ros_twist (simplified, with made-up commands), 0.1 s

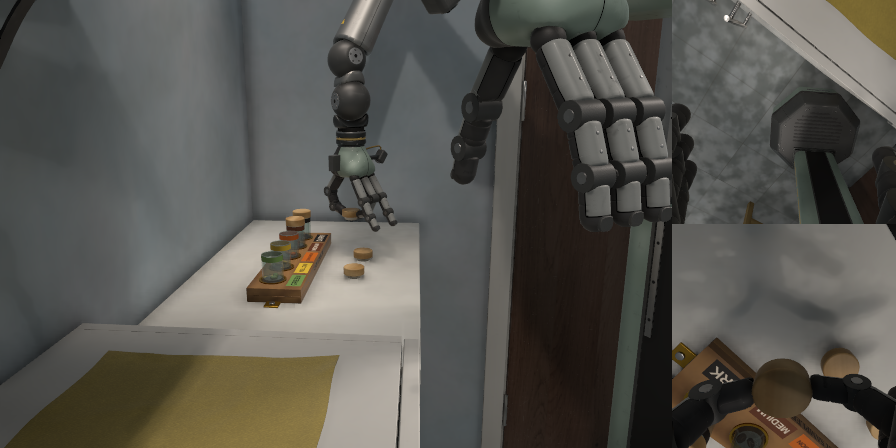R 196 -549 74, 0 0 -100, -35 94 0, 32, tips 0 -27 128, 23 90 139, 0 23 130, -23 85 142. L 432 220 290, 0 0 -100, 0 -100 0, 126, tips 0 76 145, 23 -74 147, 0 -74 147, -23 -74 147. Base. Camera 711 522 360, -40 -88 -25, -91 41 -2

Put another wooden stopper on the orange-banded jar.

right_twist: {linear: {x: 0.203, y: 0.067, z: 0.059}, angular: {x: 0.00, y: 0.00, z: 0.00}}
right_gripper: {position: 0.017}
right_thumb: {thumb_x: 0.000, thumb_y: 0.000, thumb_z: 0.000}
right_index: {index_x: 0.000, index_y: -0.010, index_z: 0.008}
right_middle: {middle_x: 0.000, middle_y: 0.000, middle_z: 0.000}
right_ring: {ring_x: 0.000, ring_y: 0.000, ring_z: 0.000}
left_twist: {linear: {x: 0.000, y: 0.000, z: 0.000}, angular: {x: 0.00, y: 0.00, z: 0.00}}
left_gripper: {position: 0.126}
left_thumb: {thumb_x: 0.000, thumb_y: 0.000, thumb_z: 0.000}
left_index: {index_x: 0.000, index_y: 0.000, index_z: 0.000}
left_middle: {middle_x: 0.000, middle_y: 0.000, middle_z: 0.000}
left_ring: {ring_x: 0.000, ring_y: 0.000, ring_z: 0.000}
cmd_vel: {linear: {x: 0.000, y: 0.000}, angular: {z: 0.00}}
